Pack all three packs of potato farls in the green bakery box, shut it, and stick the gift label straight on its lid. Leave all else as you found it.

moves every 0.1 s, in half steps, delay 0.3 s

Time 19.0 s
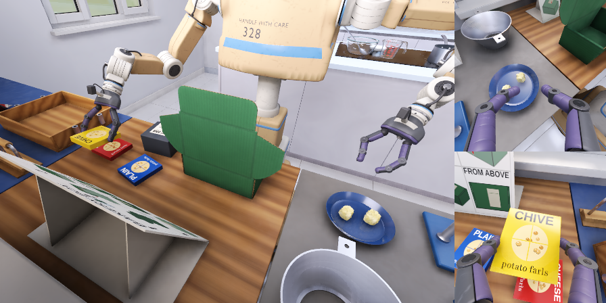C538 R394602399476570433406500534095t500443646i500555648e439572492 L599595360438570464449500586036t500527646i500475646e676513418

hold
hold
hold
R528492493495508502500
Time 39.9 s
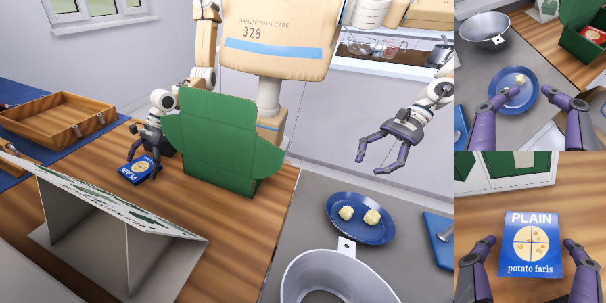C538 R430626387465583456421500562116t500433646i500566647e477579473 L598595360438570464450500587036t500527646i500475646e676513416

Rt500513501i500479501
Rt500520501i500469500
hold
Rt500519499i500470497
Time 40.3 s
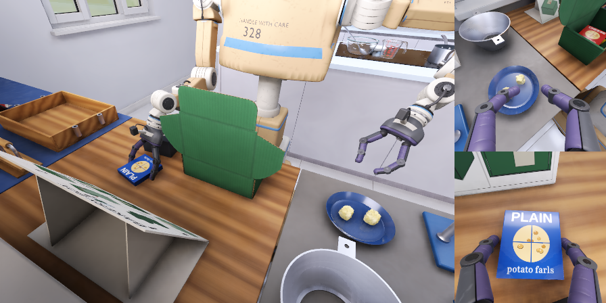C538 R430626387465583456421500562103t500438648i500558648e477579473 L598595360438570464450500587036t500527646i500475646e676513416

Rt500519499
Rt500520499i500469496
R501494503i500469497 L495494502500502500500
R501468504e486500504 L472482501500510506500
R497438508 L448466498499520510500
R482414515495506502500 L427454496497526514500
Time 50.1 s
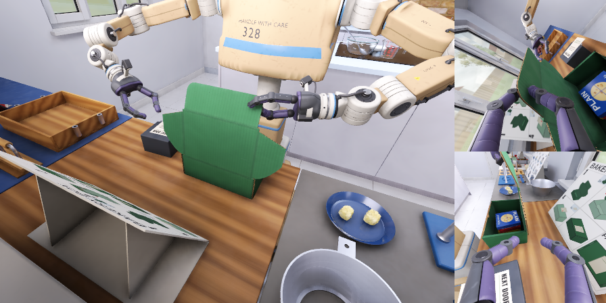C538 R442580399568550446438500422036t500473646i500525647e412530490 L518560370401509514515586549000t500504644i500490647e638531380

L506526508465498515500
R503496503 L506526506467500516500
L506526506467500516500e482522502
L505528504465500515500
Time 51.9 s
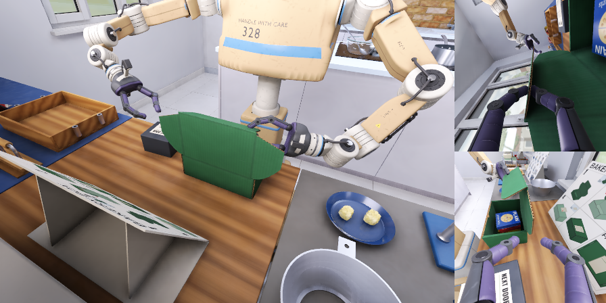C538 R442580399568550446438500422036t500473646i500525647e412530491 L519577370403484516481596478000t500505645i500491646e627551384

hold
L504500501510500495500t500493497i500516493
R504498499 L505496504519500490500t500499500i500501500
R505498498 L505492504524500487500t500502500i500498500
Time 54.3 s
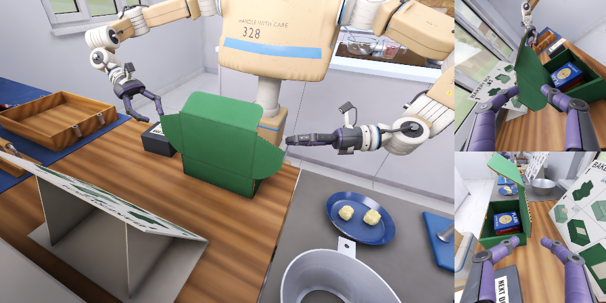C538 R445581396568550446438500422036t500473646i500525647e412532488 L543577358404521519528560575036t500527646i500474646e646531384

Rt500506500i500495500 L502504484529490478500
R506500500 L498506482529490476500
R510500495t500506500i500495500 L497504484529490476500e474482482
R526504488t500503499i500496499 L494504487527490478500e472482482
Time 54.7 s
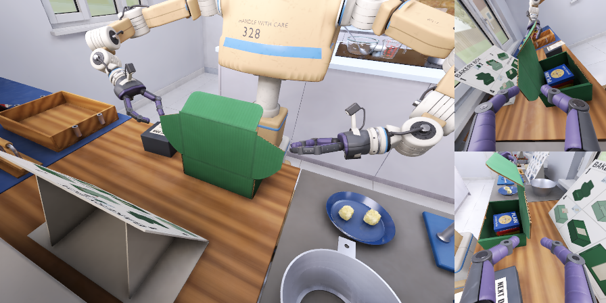C538 R445582396568550446438500422036t500473646i500525647e413532488 L545579354407530520531537587036t500527646i500474646e644529383

R543506479t500507498i500490497 L491506490527490478500t500495500i500505500
R551508476t500501500i500499500 L477508498519492481500
R548508479t500504501i500496501 L463510508509494486500t500495500
R530504487t500503501i500498502 L452510517502494488500t500495500i500505500
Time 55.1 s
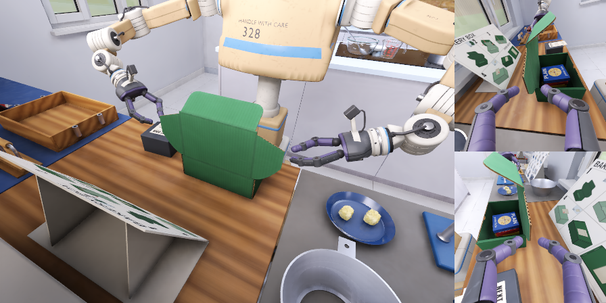C538 R448583394568550446438500422024t500480646i500520647e413533486 L544581350411540521528512595036t500527646i500474646e640526380

Rt500505500 L452508521499494491500t500495500i500505500
Rt500506500i500494500 L468504518t500495500
Rt500505500i500494500 L488500509t500495500i500505500
Rt500505500i500494500 Lt500495500i500505500
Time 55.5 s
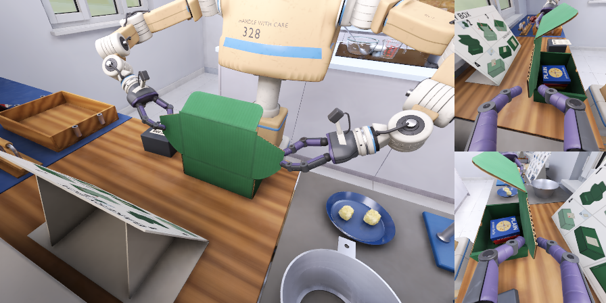C538 R457585389568550446438500422015t500484646i500516647e415536483 L537584351415548521524500597026t500521646i500479646e634526377

Rt500506500i500494500 Lt500495500i500505500
Rt500501500i500497499 Lt500495500i500505500
Rt500503498i500493496 Lt500495500i500505500
Rt500507496i500486493 Lt500495500i500505500
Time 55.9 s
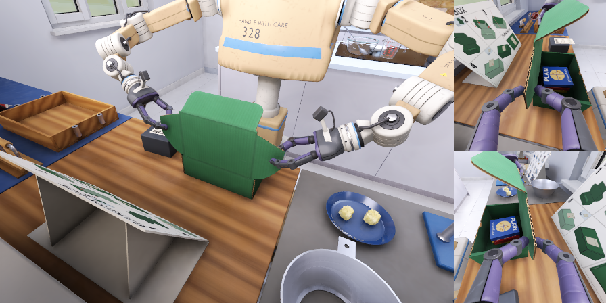C538 R457585389568550446438500422004t500490646i500510647e415536483 L533585353415550519522500597014t500514646i500484647e632527376

R501498504t500512494i500482491 Lt500495500i500505500
Ri500484492 Lt500496500i500505500
Ri500484492 Lt500497498i500505498
Lt500493496i500512494
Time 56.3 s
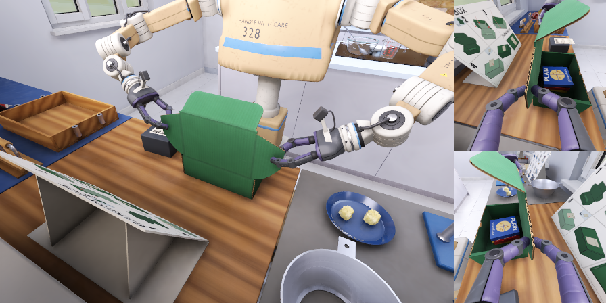C538 R457585389568550446438500422000t500492646i500508646e415536483 L533585353415550519522500597002t500509646i500490647e632527376

Lt500489493i500518490
Lt500488494
R501498504500504500500 L502496505500496500500t500488494
R505498510500512500500 L503498510500488500500
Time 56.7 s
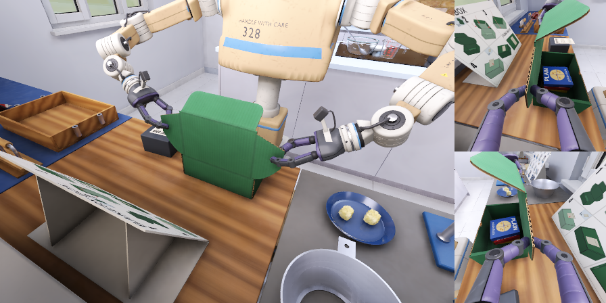C538 R457585389568550446438500422000t500493646i500507646e415536483 L533585353415550519522500597000t500507646i500491647e632527376

R509498516500524500500 L505498517500476500500
R514500520500532500500e492512554 L507498524500468500500i500517492
R516500521500536500500 L506498525500464500500
R520500522498538499500 L503498527500462500500e531510519
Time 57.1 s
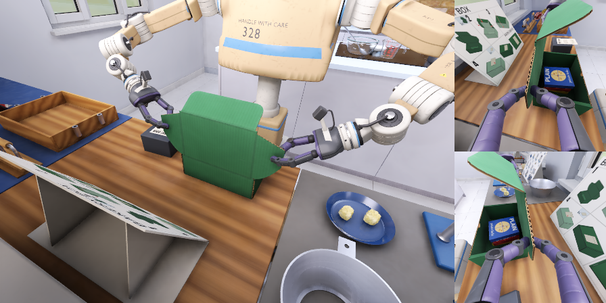C538 R457585390565550442433500425000t500493645i500507646e415537485 L533585353414550514517500599000t500506645i500492646e634527377

R522500521498538499500 L500498530499462502500e526510518
R526498518498538499500 L497498533499464502500e513512511
R531498515498538499500 L492498533499464502500
R533496514499538497500 L488496534499464502500t500491496i500519491
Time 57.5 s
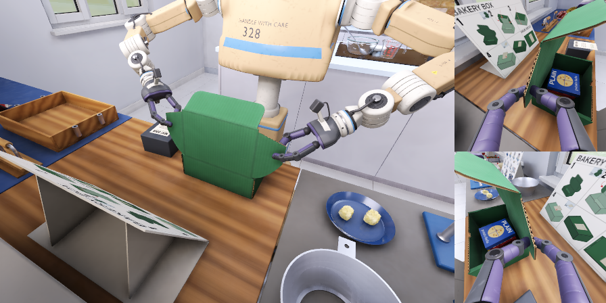C538 R460585394547550427416500445000t500494645i500508646e414539497 L534585358414550491490500599000t500506645i500491647e643529382

R536496513499538497500 L485496535499462502500
R537496509496536499500 L482496534499462504500
R539496505494536500500 L480496533498464506500
R542494502492538499500 L475494534495464507500
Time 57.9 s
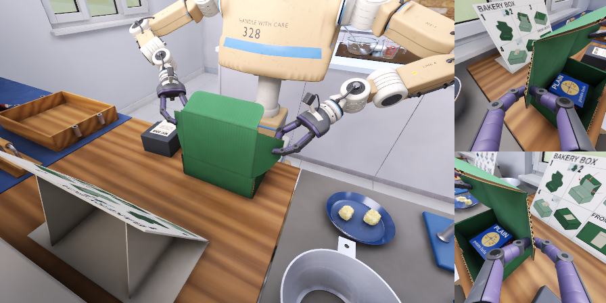C538 R464585396525550417404500471000t500494645i500509646e415544502 L534585363420550468463501593000t500505645i500491647e645533384

R542494502492536499500 L472494532494466506500
R539502505494532500500 L476500532495468507500e407646571
R532508505494528500500e670618500 L482506528494472506500e396642597
R530518513492524504500 L492518529492476506500e409616608
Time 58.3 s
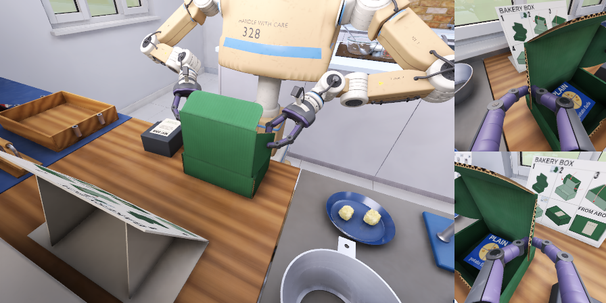C538 R471584397503546411400500497000t500494645i500508646e424558501 L530584369429547447440500580000t500506646i500492646e638546386

R526530522488518504500 L499528532489482507500e449580603
R524538529485512505500 L507536534487488508500e496550583
R519546530483504505500 L510544533484496509500t500488494i500517492e525526562
R515550529483498505500 L512550527485500512500e540512548
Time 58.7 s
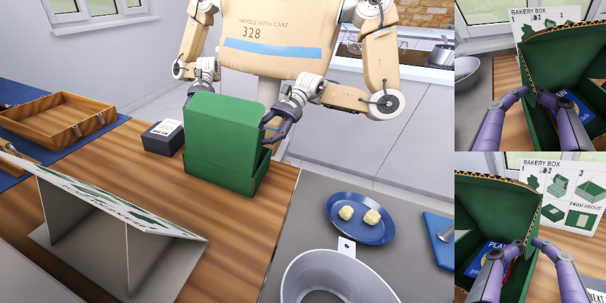C538 R477587399488542410401501514000t500493646i500508646e453580502 L527587375437542435427499569000t500507646i500492646e621572402

R512552526484496503500 L510550525485504512500e541506535
R510542520487496502500t500506497i500491497 L508540520488506509500e529500521
R508522513t500501500i500499500 L502522511
Rt500498500i500502500
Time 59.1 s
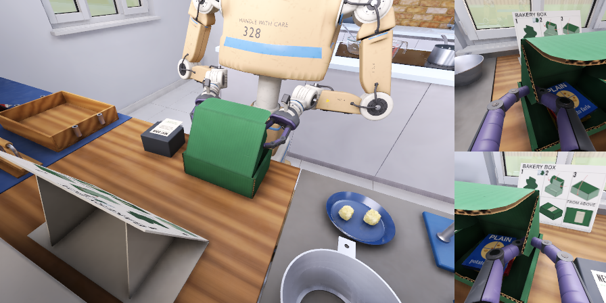C538 R480596405484531406401500517000t500493646i500507646e457581511 L530596381437532429425499566000t500507646i500493645e624579417

R505500504500498500500t500496500i500504500
R504498506t500490500i500509500 L497498501
R504498512t500487500i500513500
R512498527t500490500i500512499 Li500516493
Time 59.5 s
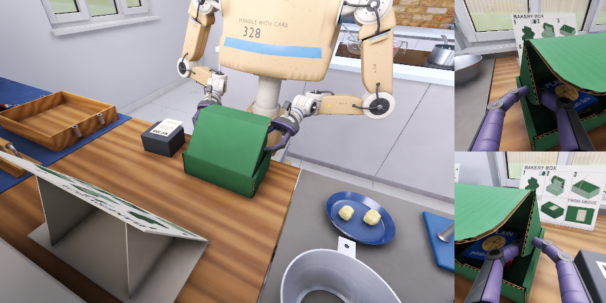C538 R481600407485527405401500515002t500491646i500510646e456581515 L531600383435527429426500568000t500507646i500492645e628579420

R519496553t500495500i500506500
R511494570502494501500i500501500
R484490571506484500500i500498501
R457484561509472499500
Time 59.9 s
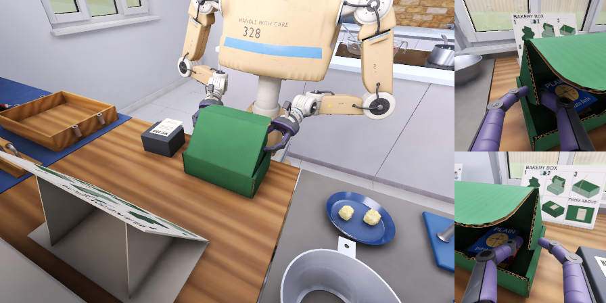C538 R483600411486527405401500515027t500479646i500522646e457580517 L531600383435527429426500568000t500507646i500492645e628579420

R444478550511466500500
R450468533511464500500t500505500i500495500
R468456514506462500500i500494500
R487446495500462500500t500505500
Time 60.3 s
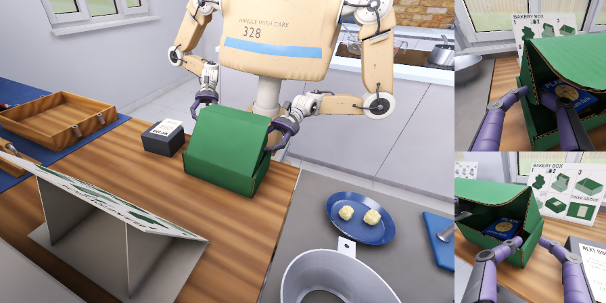C538 R479598425499532405400500501027t500478646i500522647e444571528 L531600383435527429426500568000t500507646i500492645e628579420

R500438483498460499500t500502499i500497499
R508434477498458499500t500506498i500492497
R515438476500458500500t500502499i500496499
R527446471502464501500t500506498i500491497
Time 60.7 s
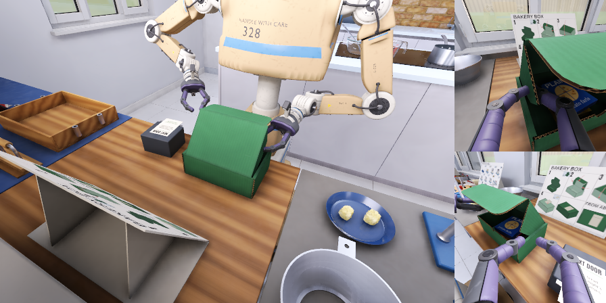C538 R474589427524535409403500474016t500483646i500516647e421547528 L531600383435527429426500568000t500507646i500492645e628579420

R547454463504474501500t500508497i500488495
R570462457506484502500t500499501i500503501
R591476452507492505500e510562400 Lt500487494i500515494
R592494454510500508500i500508504
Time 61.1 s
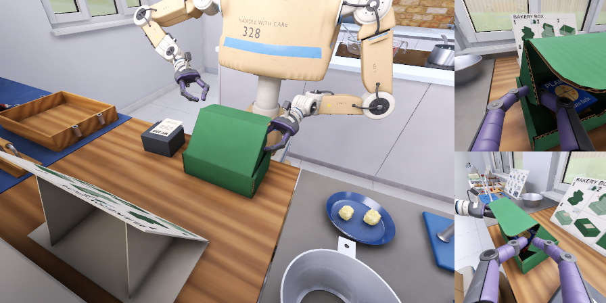C538 R479577422547536419413500450005t500488644i500510645e414535523 L531600383435527429426500568000t500507646i500492645e628579420

R585510462514504509500
R562522475516508510500
R539532486518510510500
R519530494516508510500
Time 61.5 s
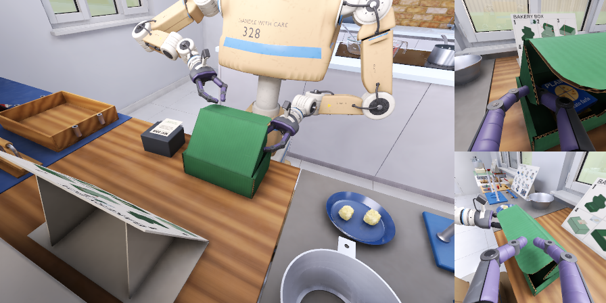C538 R497575412548542423415500447010t500486646i500513646e416547504 L531600383435527429426500568000t500507646i500492646e628579420

hold
hold
R501500503502500501500i500501500
R501500503
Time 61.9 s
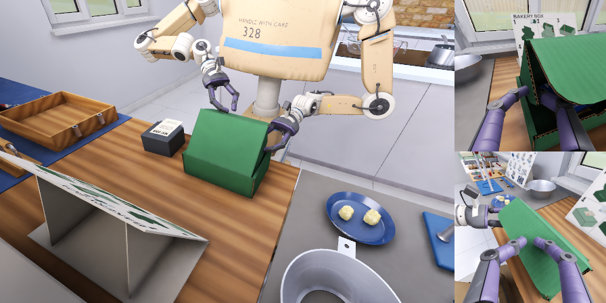C538 R504581409541553426413500452011t500486646i500513647e422553487 L531600383435527429426500568000t500507646i500492646e628579420

Ri500502500
Lt500493497i500509497
L501498503t500499500i500501500
L501498504t500502500i500498500
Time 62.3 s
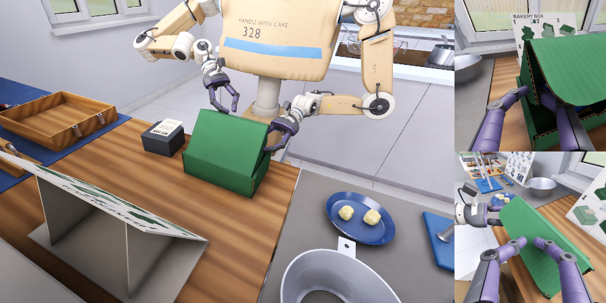C538 R504581409541554426412500452010t500486646i500513646e423552485 L531600383435527429426500568000t500507646i500492646e628579420

Ri500503501 L500498506t500504500i500496500
L502496507t500511499i500491500
Ri500503502 L507496511t500514500i500486500
L515498524t500510499i500487499
Ri500504502 L528498548t500505500i500494500e523506542
L545494552500504500500i500501500e549494541
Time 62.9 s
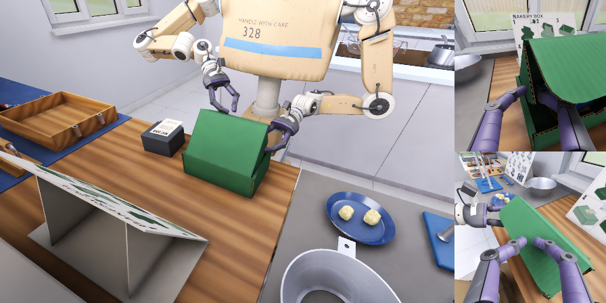C538 R504581409541554426412500452010t500486646i500513646e423552485 L531600384435527429427500568009t500511646i500486647e628579420

L561490532503514497500
L569486507505526493500
L570482487507532492500
L561472477508536490500t500495500i500504500
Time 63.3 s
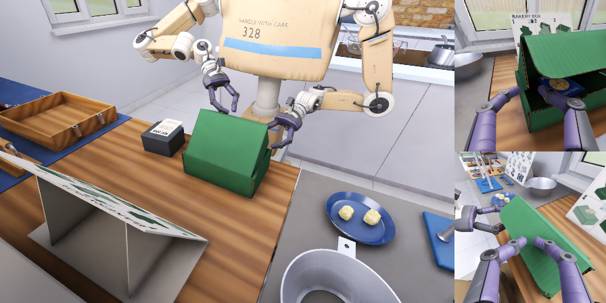C538 R504581409541554426412500452011t500486646i500513647e423552485 L537600392434528430428500569029t500522646i500476646e634579427

L537460473508538490500i500504500
L510446472506538489500t500495500i500504500
L485436469505538487500t500496500i500504500
R503500503 L472430471505538487500t500497499i500504499
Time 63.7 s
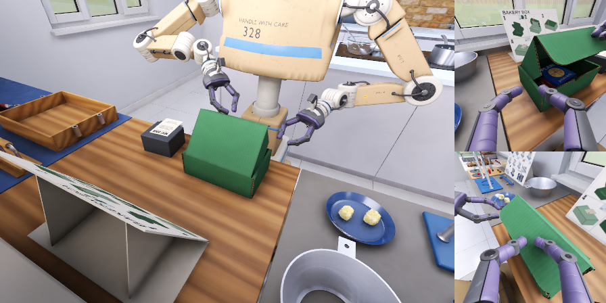C538 R504581409541554426412500452011t500486646i500514647e423552485 L550596391423535447443500582025t500521646i500480646e655560413

R508506503 L468434472505538485500t500498500i500503500
R513512505500498500500 L455442476505536485500t500496499i500505499
R515514505i500502500 L436452484505530485500t500500501i500500501
R515514505500498500500 L413460495503524486500t500501500
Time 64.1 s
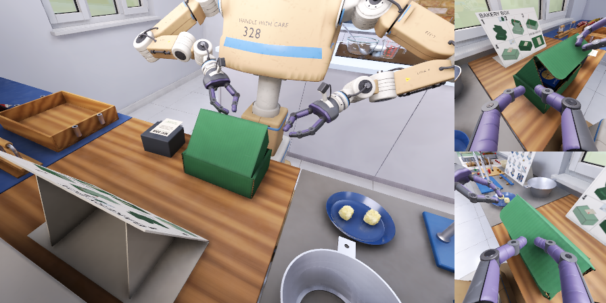C538 R504581409541554426412500452012t500486646i500515647e423553485 L548584385415543470467501594014t500515646i500484646e662537400

R514514503 L398474507502520488500e390504421
R512516502500502500500i500501500 L399488515500518489500e382518437
R512516502498510499500 L416502517500514489500e393548467
R513514500498518499500i500501501 L438516514502508488500e412556486
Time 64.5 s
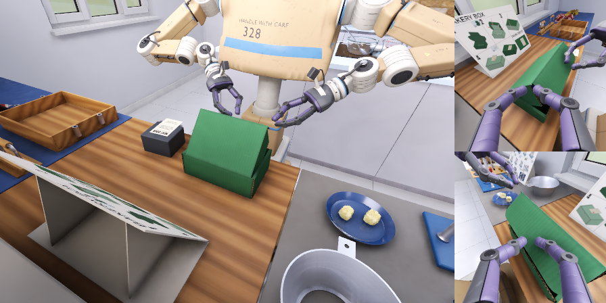C538 R507584410541554427413500451012t500486646i500515647e425556486 L535575382415552490489500599010t500514646i500487646e650532388

R511516498498520499500 L462530512500502487500e432538493
R510518497498520499500 L481532510500500489500
R508522496494520498500 L497524514
R504524495492520497500 L505518515
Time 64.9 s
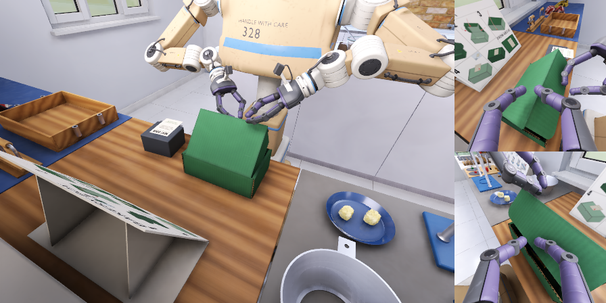C538 R509588409537554424410500456012t500486646i500514646e432565490 L517576385419558500499500600012t500515646i500486647e629539379

R499528496492520499500 L509516516t500501501
R499528496494520500500 L509518516
R499530497497518501500 L509518516498498499500t500502501
R499530497499516502500i500505502 L507520517500496500500
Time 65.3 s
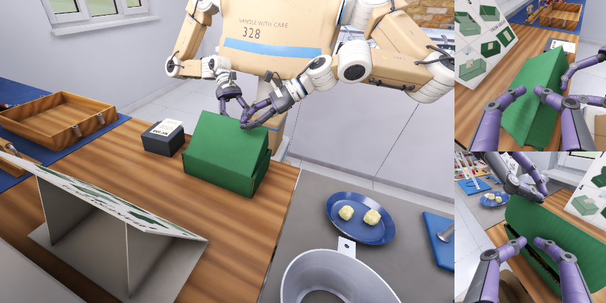C538 R511592409528552419405501468010t500486646i500513646e448578502 L515581387421562500499500600011t500513645i500486647e624543379

R500530500499514502500i500506502 L505520515500492500500
R501526503500512500500i500508502e530506506 L505522517500490500500
R503516503500510500500 L505522517500488500500
R504506508i500508502 L505524517500490500500
